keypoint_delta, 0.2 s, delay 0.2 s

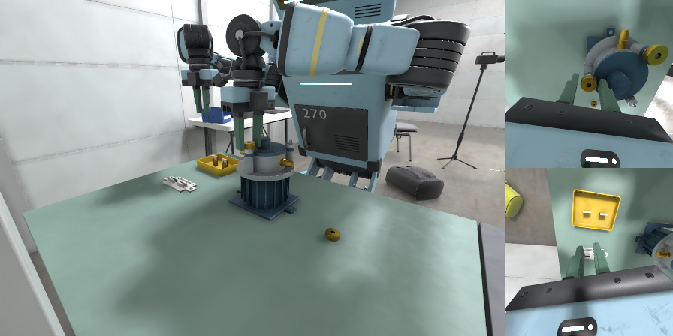R -165 92 780, 0 100 1, 92 0 -39, 18. L -10 135 506, -2 100 1, 78 1 62, 37. Base. Camera 311, 0 36 93, 100 1 0

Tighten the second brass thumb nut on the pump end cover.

R500499500 L500499501456500519545500476 B500500500
